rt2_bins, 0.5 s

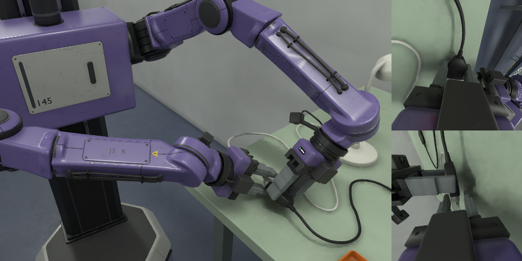R 520 310 39, 9 85 -53, -5 -52 -85, 34. L 568 315 40, -19 -51 -84, -9 -84 53, 41. Camera 928 -80 536, -73 39 -56, 48 88 -1

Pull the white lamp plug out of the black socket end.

0 128 128 128 127 127 128 255 128 128 128 128 128 128 253
